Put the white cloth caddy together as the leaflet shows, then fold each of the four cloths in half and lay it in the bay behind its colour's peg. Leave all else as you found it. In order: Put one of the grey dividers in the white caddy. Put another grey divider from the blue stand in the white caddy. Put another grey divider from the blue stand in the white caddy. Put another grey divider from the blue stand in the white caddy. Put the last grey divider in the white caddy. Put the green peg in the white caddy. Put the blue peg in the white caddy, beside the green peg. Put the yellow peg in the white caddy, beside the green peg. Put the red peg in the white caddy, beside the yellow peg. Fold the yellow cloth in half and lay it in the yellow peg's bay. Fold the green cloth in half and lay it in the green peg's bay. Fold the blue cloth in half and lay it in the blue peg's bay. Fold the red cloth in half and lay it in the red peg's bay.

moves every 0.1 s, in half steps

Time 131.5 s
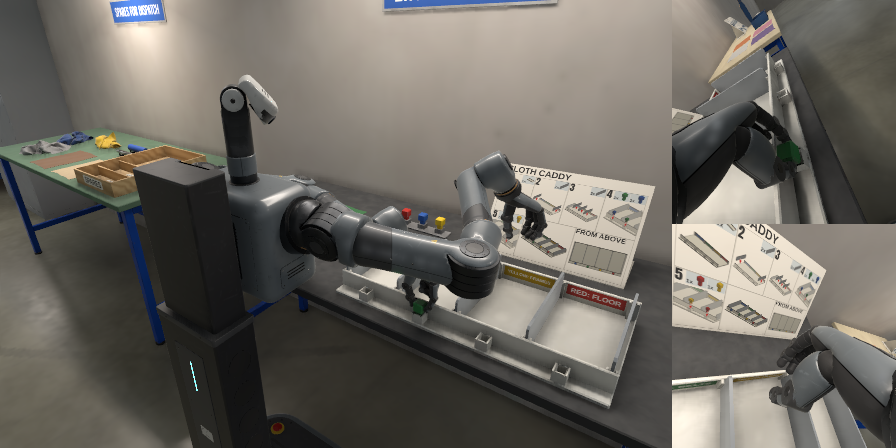C525 R617633510500600500598500521030t517523624i526570625m506570625r485570621e557607423 L546666478495600493411499545011t516474623i525436624m506455564r486457556e466619561

hold
L500502500
L500504500t503487497i499513496
Lt501495499i500505499
Lt500501500i500499500
Lt500501500i500499500
Lt500502500i500498500
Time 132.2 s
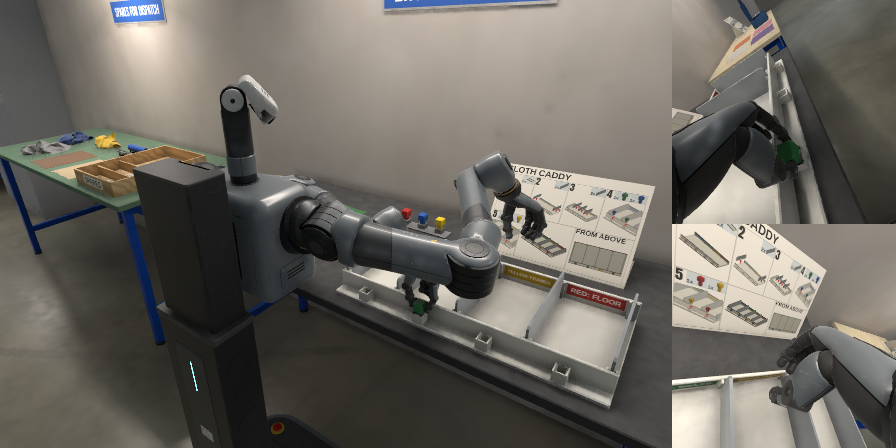C525 R617633510500600500598500521030t517523624i526570625m506570625r485570621e557607423 L546666478495600493411499545014t516475623i525434625m506455564r486457556e466619561

Lt500502500i500498500
Lt500506500i500494500m500500502r500501502
Lt501508500i501490500m500501505r500501505
Lm500502507r500501505
Lm500501507r500501505
